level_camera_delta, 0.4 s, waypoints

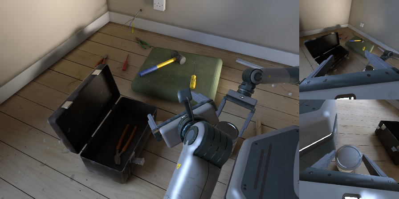R 338 866 690, -44 66 -61, -81 0 58, 111. L 61 506 480, -16 51 85, 89 -31 35, 128. Camera 1023, -1 70 71, 100 1 0

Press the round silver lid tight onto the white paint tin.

R502522496500501500491 L500500501
